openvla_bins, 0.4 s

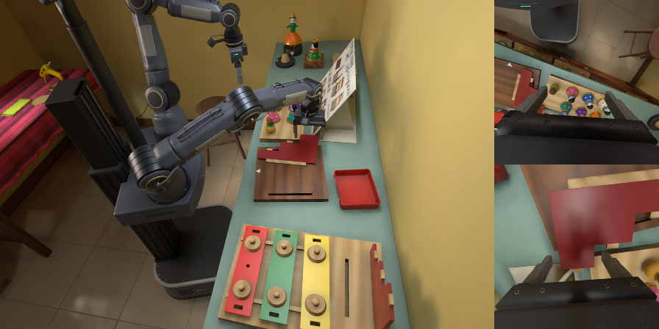R 256 -120 1183, 13 66 73, -96 -9 26, 94. L -33 -376 1174, 12 68 72, -11 -71 69, 110. Base. Camera 1670, -12 -68 -72

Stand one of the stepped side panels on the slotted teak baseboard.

131 142 144 128 128 128 218 128 128 128 128 128 128 255 128 128 128
